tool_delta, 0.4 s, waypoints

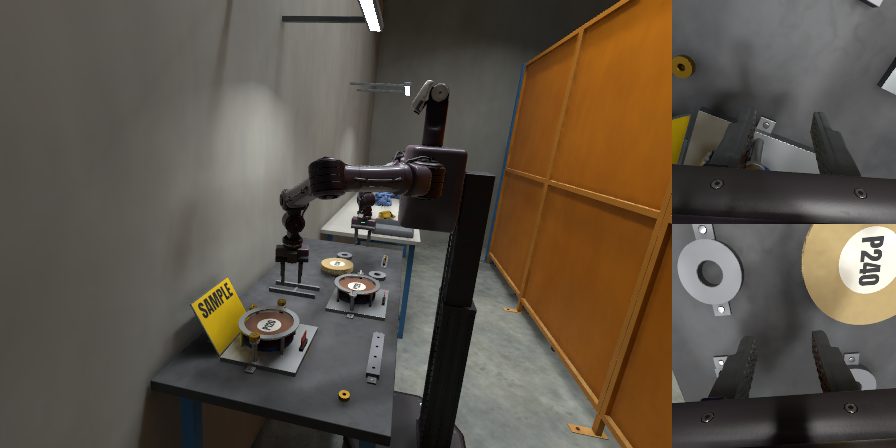R 156 483 1511, 0 100 -1, -98 0 20, 46. L -122 498 1090, 0 100 0, 99 0 13, 46. Base. Camera 624, 2 25 97, 100 -7 0

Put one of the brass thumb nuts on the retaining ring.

R452507504500500500500 L508404504500500489500 B500500500
